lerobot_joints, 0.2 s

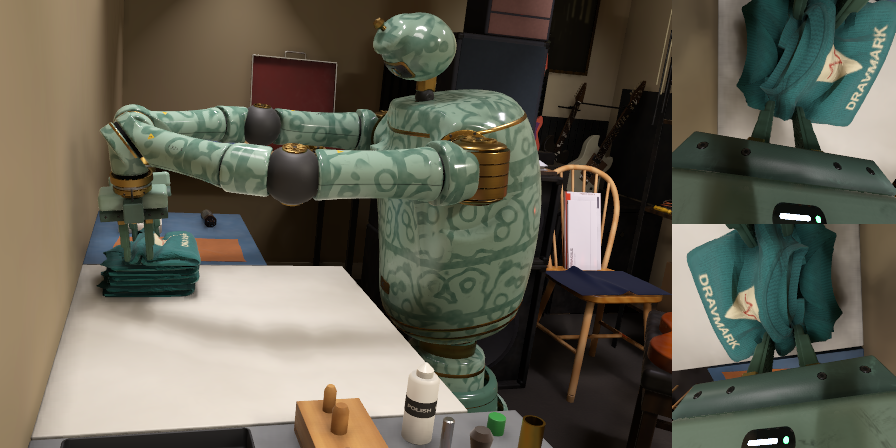R joints 105 -1 -97 32 -104 107 -92, 647 -33 82, -14 19 -97, 99 2 -14, 28. L joints 99 8 -77 44 127 -114 -15, 654 82 83, -9 -18 -98, -100 -2 10, 26. Torso joints 212. Base. Camera 596 1248 443, -24 -94 -24, -97 22 9
{"right_j1.pos": 105.5, "right_j2.pos": -1.3, "right_j3.pos": -96.8, "right_j4.pos": 32.0, "right_j5.pos": -103.9, "right_j6.pos": 107.1, "right_j7.pos": -91.7, "right_grip.pos": 25, "left_j1.pos": 99.2, "left_j2.pos": 8.3, "left_j3.pos": -77.2, "left_j4.pos": 43.8, "left_j5.pos": 127.0, "left_j6.pos": -114.2, "left_j7.pos": -15.3, "left_grip.pos": 24, "t1.pos": 212.0, "forward.pos": 0.0, "left.pos": 0.0, "turn_left.pos": 0.0}

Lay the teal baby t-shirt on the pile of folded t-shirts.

{"right_j1.pos": 105.2, "right_j2.pos": -2.8, "right_j3.pos": -97.3, "right_j4.pos": 28.8, "right_j5.pos": -103.7, "right_j6.pos": 108.5, "right_j7.pos": -93.9, "right_grip.pos": 25, "left_j1.pos": 99.3, "left_j2.pos": 6.9, "left_j3.pos": -77.0, "left_j4.pos": 40.8, "left_j5.pos": 127.6, "left_j6.pos": -115.3, "left_j7.pos": -16.7, "left_grip.pos": 24, "t1.pos": 211.8, "forward.pos": 0.0, "left.pos": -0.2, "turn_left.pos": 0.0}
